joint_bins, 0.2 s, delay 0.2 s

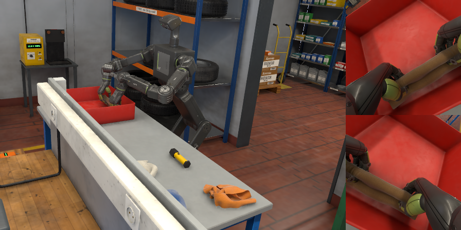R joints 62 32 -66 99 60 -87 64, 469 -80 890, -42 17 -89, 91 1 -42, 6, tips 16 40 122, 22 64 125, 4 58 124, -12 57 122, -27 59 109. L joints 61 30 -66 99 59 -88 66, 465 68 890, -42 -18 -89, -91 0 42, 6, tips 16 -40 123, 21 -61 125, 4 -60 124, -13 -62 121, -28 -60 110. Torso joints 430. Base. Camera 1337 2011 1670, -52 -78 -36, -84 53 8

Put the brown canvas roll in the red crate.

130 124 128 118 135 124 122 0 128 124 130 128 130 129 128 129 128 128 128 128 128 128 128 130 124 129 118 135 124 125 0 127 133 131 128 125 130 128 128 128 128 128 129 128 128 128 128 128 128 128
